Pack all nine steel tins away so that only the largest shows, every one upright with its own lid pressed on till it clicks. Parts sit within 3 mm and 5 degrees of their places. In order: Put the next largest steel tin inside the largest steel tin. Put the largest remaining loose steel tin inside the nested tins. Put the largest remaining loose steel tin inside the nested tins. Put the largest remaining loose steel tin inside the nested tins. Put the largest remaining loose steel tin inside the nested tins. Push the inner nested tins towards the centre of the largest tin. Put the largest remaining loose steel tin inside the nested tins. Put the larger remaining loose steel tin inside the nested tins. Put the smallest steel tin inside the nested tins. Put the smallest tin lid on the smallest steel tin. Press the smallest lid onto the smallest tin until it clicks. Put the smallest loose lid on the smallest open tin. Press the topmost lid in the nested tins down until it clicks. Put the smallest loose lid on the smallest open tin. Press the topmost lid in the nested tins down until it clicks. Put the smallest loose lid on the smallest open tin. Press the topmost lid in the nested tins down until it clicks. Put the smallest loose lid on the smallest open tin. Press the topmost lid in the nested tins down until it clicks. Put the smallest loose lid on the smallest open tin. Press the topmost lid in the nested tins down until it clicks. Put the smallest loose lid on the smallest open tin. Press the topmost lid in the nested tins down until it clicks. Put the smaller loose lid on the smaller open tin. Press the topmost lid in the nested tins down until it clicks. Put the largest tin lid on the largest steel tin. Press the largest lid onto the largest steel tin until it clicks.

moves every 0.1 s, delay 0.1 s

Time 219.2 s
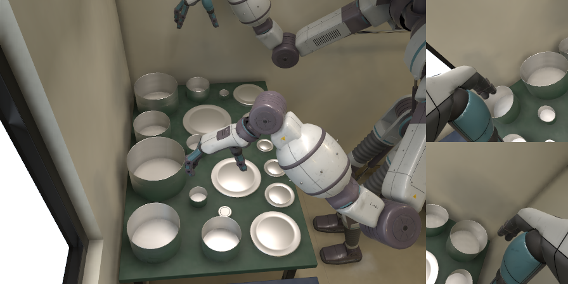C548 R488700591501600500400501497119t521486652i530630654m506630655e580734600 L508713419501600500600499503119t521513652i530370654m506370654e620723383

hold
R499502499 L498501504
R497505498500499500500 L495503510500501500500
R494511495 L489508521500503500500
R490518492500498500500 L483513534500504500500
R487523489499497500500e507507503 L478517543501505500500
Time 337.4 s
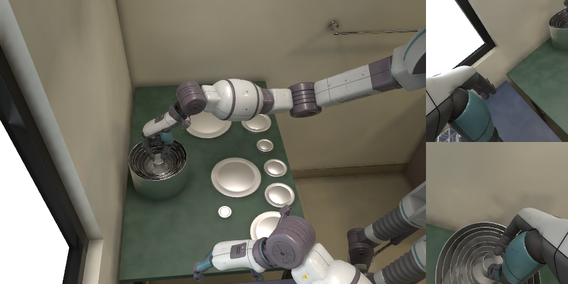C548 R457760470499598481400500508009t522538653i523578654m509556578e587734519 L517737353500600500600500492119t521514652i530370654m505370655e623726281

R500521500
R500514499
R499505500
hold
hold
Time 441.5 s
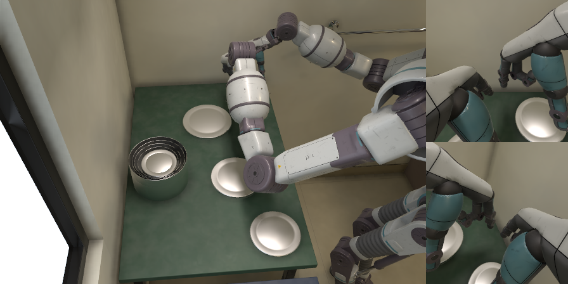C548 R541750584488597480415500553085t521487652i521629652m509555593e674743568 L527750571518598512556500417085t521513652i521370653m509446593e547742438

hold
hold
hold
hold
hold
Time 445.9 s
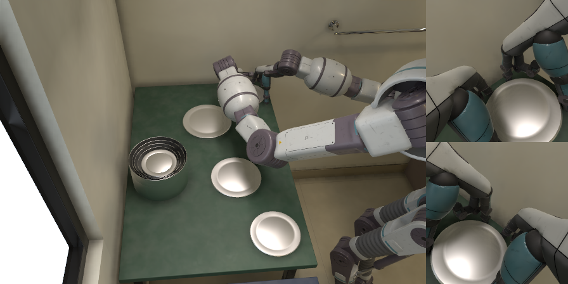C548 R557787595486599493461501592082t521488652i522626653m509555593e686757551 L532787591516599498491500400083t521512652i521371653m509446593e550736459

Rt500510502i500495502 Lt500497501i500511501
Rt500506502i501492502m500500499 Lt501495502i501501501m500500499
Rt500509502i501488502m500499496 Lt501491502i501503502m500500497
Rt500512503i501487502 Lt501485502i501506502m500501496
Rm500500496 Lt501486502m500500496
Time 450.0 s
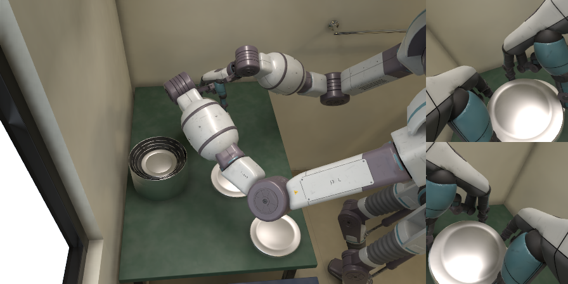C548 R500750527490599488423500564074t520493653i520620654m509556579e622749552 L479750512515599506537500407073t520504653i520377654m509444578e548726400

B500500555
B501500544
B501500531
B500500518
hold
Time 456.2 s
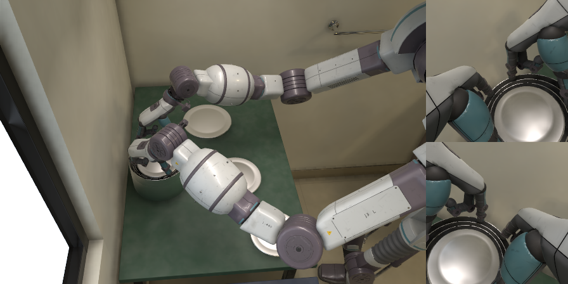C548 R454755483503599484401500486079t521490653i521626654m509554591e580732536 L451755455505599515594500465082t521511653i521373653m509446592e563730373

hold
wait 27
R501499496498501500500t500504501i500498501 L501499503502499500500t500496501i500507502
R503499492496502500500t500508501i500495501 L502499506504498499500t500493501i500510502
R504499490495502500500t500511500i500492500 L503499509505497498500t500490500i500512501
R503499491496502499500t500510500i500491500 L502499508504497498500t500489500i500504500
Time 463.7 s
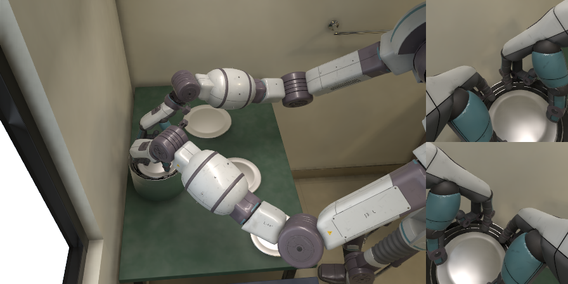C548 R455757478503597477401500490064t521500653i521616655m508554593e582735534 L452757459507597521595500469064t522499653i521385655m509446593e564732375

R501483501t501490498i501509498 L500482500t500510499i500490499
R500487500 L500485500t500508499i500492499
R500492500t500496499 L501492500
hold
hold
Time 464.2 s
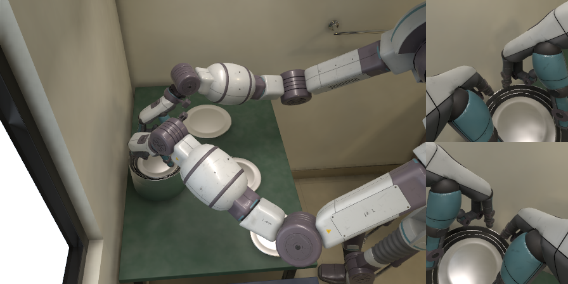C548 R455750478503597477401500490082t522487652i522624654m508554593e580733535 L452750459507597521595500469085t521514652i521371653m509446593e562729375

hold
hold
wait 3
L501501500
hold
hold
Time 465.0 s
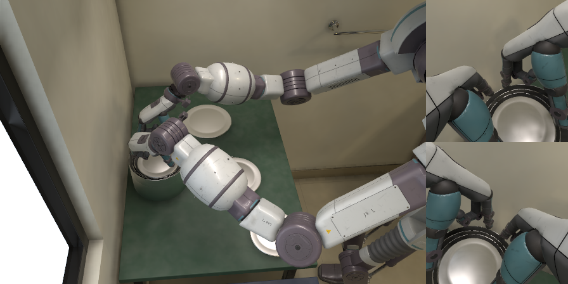C548 R455750479503597477401500490083t521486652i522624654m508554593e580732535 L452750459507597521595500469085t521514652i521372653m509446593e562730375

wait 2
B495501500
B485503500
R502499499 B473506501
B461509501
B451511502
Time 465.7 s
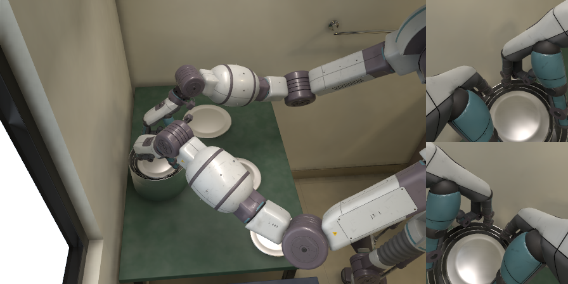C548 R461751476503597477401501490083t521486652i522624654m508554593e585733533 L458751457507597521595499469085t521514652i521372653m509446593e567730373

B443513502
B437514502
B433515501
B432515501
B433515502
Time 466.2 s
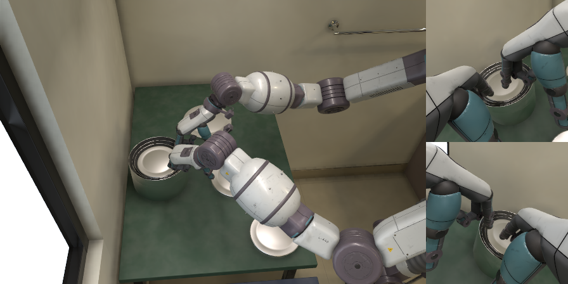C548 R492750465503597477401501489083t521486652i522624654m508554593e613733523 L489750446507597521595500469085t521514652i521372653m509446593e596730363

B436514502
B441513502
B448511501
B457509501
B468507501
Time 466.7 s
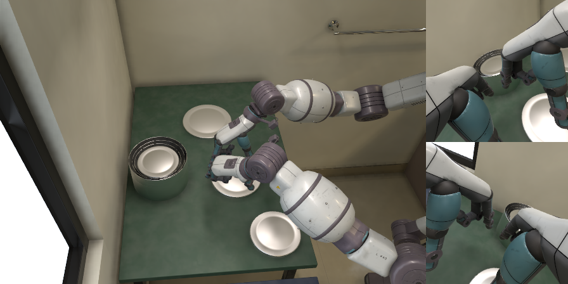C548 R522750454503597478401500489083t521486652i522624654m508554593e644733513 L520750435506597522595501470085t521514652i521372653m509446593e628730353

B480505501
B492502500
hold
hold
hold
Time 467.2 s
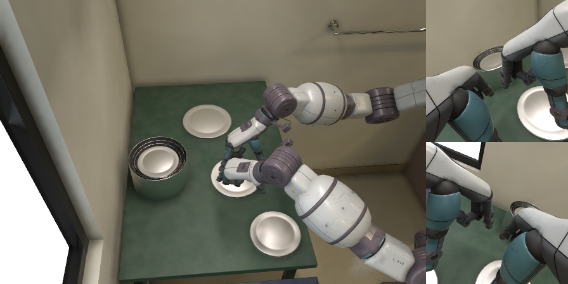C548 R528750452503597478401500489083t521486652i522624654m508554593e653733510 L526750432506597521595500470085t521514652i521372653m509446593e637730350

hold
hold
L501499499
hold
hold
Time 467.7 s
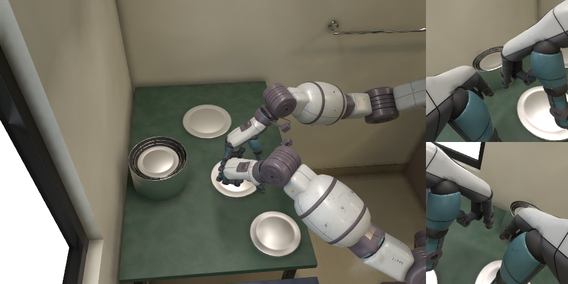C548 R529750452503597477401500489083t521486652i522624654m508554593e653733510 L526750432506597521595500470085t521514652i521372653m509446593e637730350

hold
hold
hold
R504503497 L503503494
R509506492501499501500 L507506486499499500500
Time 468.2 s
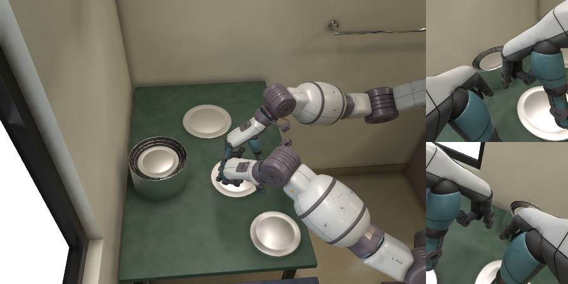C548 R529750452503597477401500489083t521486652i522624654m508554593e653733510 L526750432506597521595500470085t521514652i521372653m509446593e637730350

R517510484502498501500 L515511475499498500500
R523511477503498501500 L523511468498497500500
R527515473503498500500 L530516461498497500500
R528516471503498500500 L532516460497497501500
R529518471503497500500 L531518459497497501500
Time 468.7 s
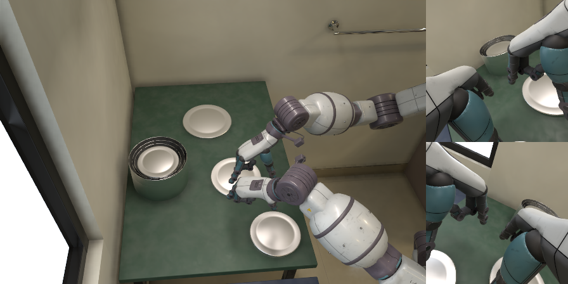C548 R539756443502598481401500486083t521486652i522624654m508554593e658738509 L537756418505598519597500474085t521514652i521372653m509446593e646736338

R529520472503497500500 L530520460497497500500
R527523473502497500500 L529524460498496500500
R525526474502498500500 L528527463498497500500
R519530481 L521530472498498500500
R513532488501499500500 L513532483
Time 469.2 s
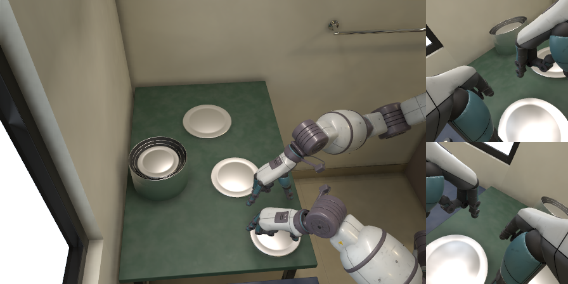C548 R553767429502599486402499482083t521486652i522624654m508554593e666747506 L552768398502599515598501480085t521514652i521372653m509446593e664743320

R505528495 L505528493499499499500
R501521499 L501521499
R499510500 L500510501
hold
R501500500 L500500500
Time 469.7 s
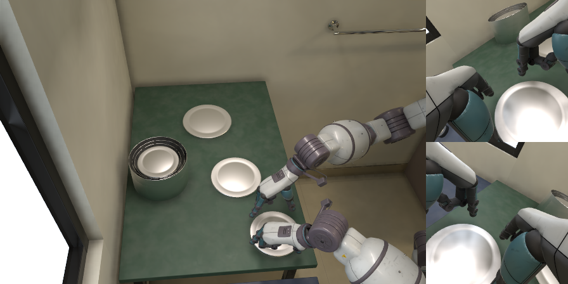C548 R555778427502599486402500481083t521486652i522624654m508554593e671751504 L554778395503599514598500481085t521514652i521372653m509446593e671746317

hold
hold
hold
R499500500 L499499500
R499499500 L499499500
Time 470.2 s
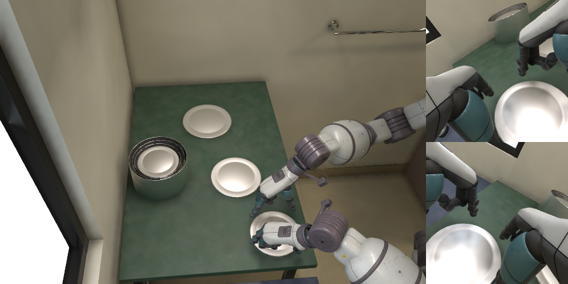C548 R555778427502599486402500481083t521486652i522624654m508554593e671751504 L554778395503599514598500481085t521514652i521372653m509446593e671746317

hold
hold
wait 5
R500503501 L500502501
R501506501 L500505501
R501511501 L501511501e502501499
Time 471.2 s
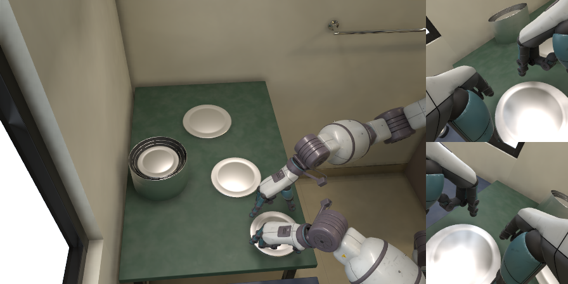C548 R555778427502599486402499481083t521486652i522624654m508554593e671751504 L554778395503599514598500481085t521514652i521372653m509446593e670746318

R500514501 L500515500
R500516501 L500518500
R500516500 L500517500
R500513500 L500513500
R501509500i500506498 L500508499
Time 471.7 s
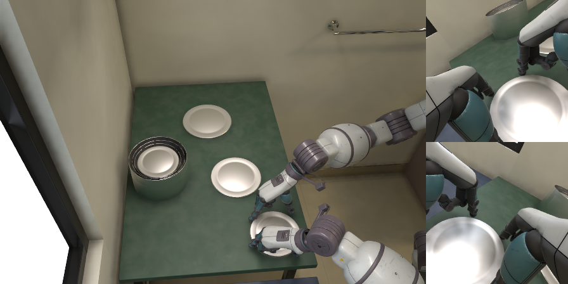C548 R555785428502599486402500481083t521486652i522625654m508554593e673752504 L554785395503599514598500481085t521514652i521372653m509446593e672747318

R501504500i500507498 L500504500
Ri500507498 Li500498499
Ri500505498
Ri500499500 Li500497499
R500502500500500500500
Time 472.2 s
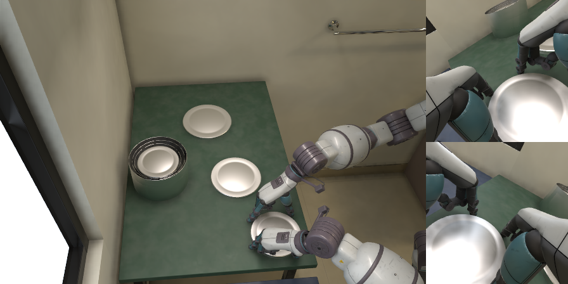C548 R555786428503599486402500481086t521486652i522631652m508554593e673753503 L554787395503599514598500481085t521514652i521373654m509446593e672748319

Rt501502501i500497501 Lt500494502i500503501
Rt500506501 Li500509502
Rt500509501 Li500512502
Rt500512501 Lt501500500i500510501
Rt500504502i500498501 Lt500497501i500502501
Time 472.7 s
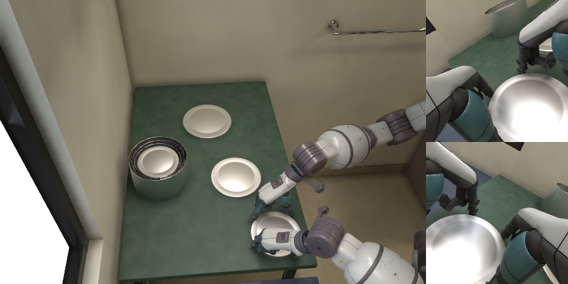C548 R555786428503599486402500481081t521488652i522626654m508554593e673753503 L554787395503599514598500481082t521513652i521377654m509446593e672748319

Rt501504503i500494502m500500498 Lt500492502i500505502m500500498
Rt501505503i500492502m500499496 Lt500488503i501508502m500501496
Rt501507502 Li501509502
Rt501509502i500494502m500500496 Lt501488503i501510501m500500496
Rt501510502i500493502m500500496 Li501510501m500500496
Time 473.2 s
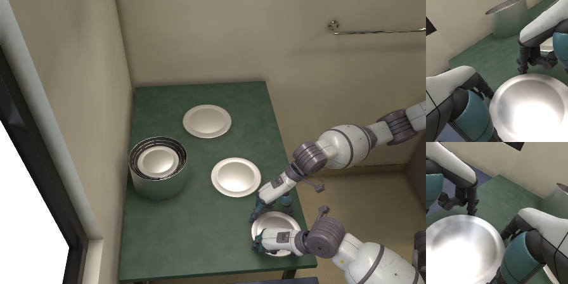C548 R555786428503599486402500481079t521489653i521623655m508554590e673753503 L554787395502599514598500481078t521511653i521380655m509447590e672748318

Rt501511502i500492502m500500496 Lm500500496
Rt501511502i501492502m500500496 Lm500500496
hold
R499502499i501492502m500500496e498498503 L499502500i500509501m500500496
R499496499e497497504 L500497500
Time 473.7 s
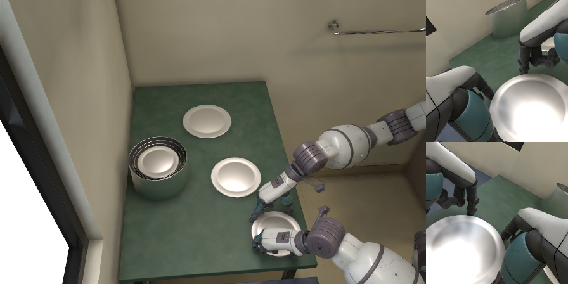C548 R555786428503599486402500481077t520491653i521622655m509554584e673753503 L554787395502599514598500481076t520509653i521381655m509446584e672748318

R497487500500499500500t502511503m500501497 L498488501t502489502m500499497
R493473500 L494473503
R485460500500498500500 L487460504500499500500t503491502i502507501m500499498
R476454502500498500500m500501499 L479454505500497500500
R468453503500497500500 L472455507500496500500
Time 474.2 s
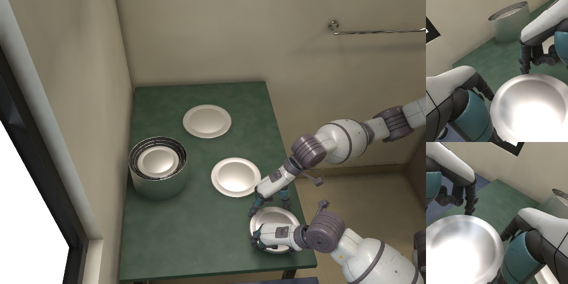C548 R552777429503599487402500480073t519494654i520620655m509555580e668749505 L551777395502599513598500481070t519505654i520385655m509445580e668745318

R462455504500496500500 L466455509500496500500
R462457504500496500500 L466458509500497500500
R465461504499497500500 L469462508500497500500
R472468502499497500500 L476469507
R481478501 L484478506501498500500
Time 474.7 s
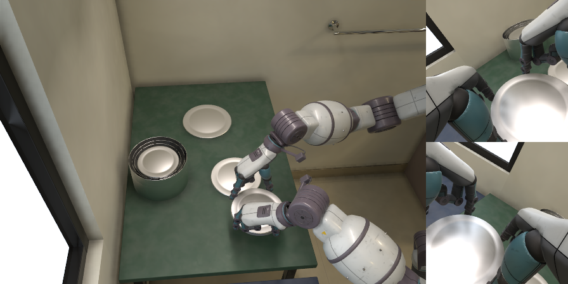C548 R535756431504599487403501474073t519494654i520620655m509556579e651735502 L535756397502599513599500488069t519504654i521386655m509445579e652737327

R489486500t504508501i501493501 L491487504
hold
L499497503t504493501i501507501m500499500
hold
hold
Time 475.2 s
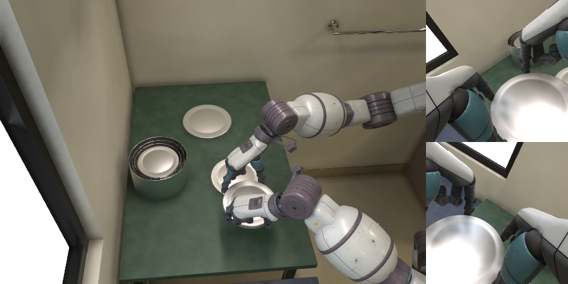C548 R529749432505599487404501472073t519494653i520619655m509556579e647730500 L531750398502599514599500490069t519504654i521386655m509445579e647734329

B501499500
L500500502500500500500 B507496500
B515491500
Rt505509502 B525486500
B534480500
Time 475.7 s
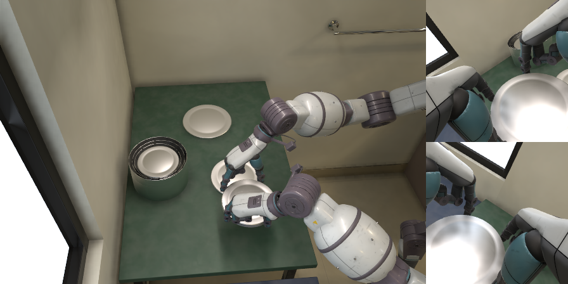C548 R528748433504599487404500472073t519494653i520619655m509556579e644730502 L529749399501599514599501490069t519504654i521386655m509444579e645733331

B543475500
B549471500
B555469500
B558466500
Lt505493502i500506501 B561465500
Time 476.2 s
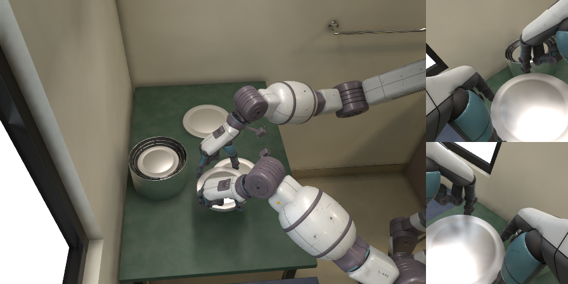C548 R506749448504599487404500472073t519494653i520619655m509556579e623730517 L507750414501599514599500490069t519504654i521386655m509444579e624734346

B562464500
B562464500
B559465500
B556468500
B551471500
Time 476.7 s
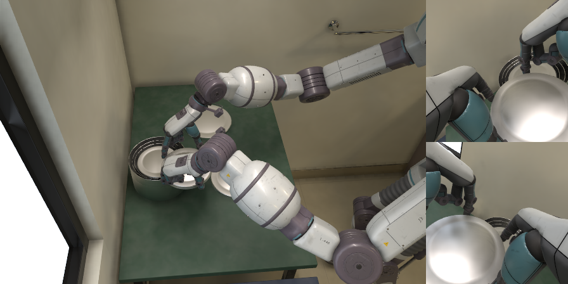C548 R476750469505599487404501472072t519495653i520619655m509556579e593730537 L477750435501599514599500489068t520504654i520387655m509444579e594733366

B545474500
B537478500
B529483500
B520488500
B510494500
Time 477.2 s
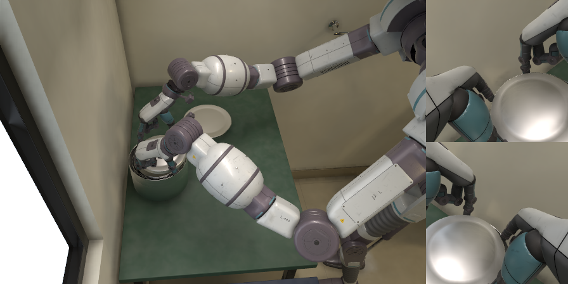C548 R455750484505599487404501472072t519495653i520619655m509556579e573730551 L456750450502599513599500489068t520504654i520387655m509444579e573733381

hold
hold
hold
hold
hold
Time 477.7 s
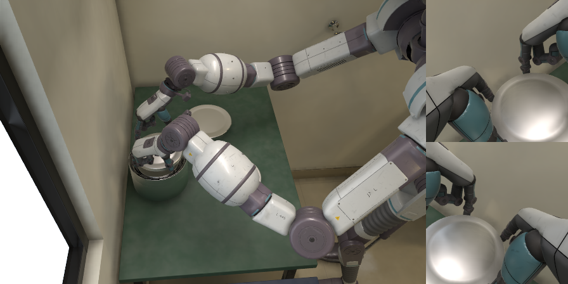C548 R453749485504599487404500472072t519495653i520619655m509556579e570729553 L455749451501599514599500489068t520504654i520387655m509444579e571733382

hold
hold
hold
R499501494500499501500 L499502502
R497505493 L497507503
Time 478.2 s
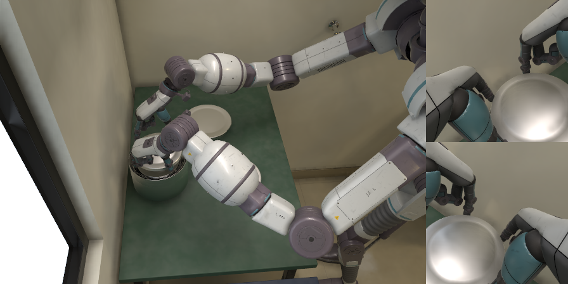C548 R453749485504599487404501472072t519495653i520619655m509556579e570730553 L454750451501599514599500489068t520504654i520387655m509444579e571733382

R496509493 L497511503
R498508494 L498510503
R500505495
hold
L501499504
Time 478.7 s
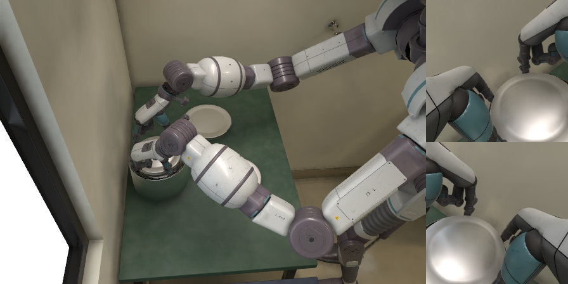C548 R452753484504599487404501472073t519494653i519619655m509556579e570730552 L453754451501599514599500490068t519504654i519387655m509444579e572734383

hold
hold
R500501496 L500502504
R500503496 L500504504
R500504496 L500505504
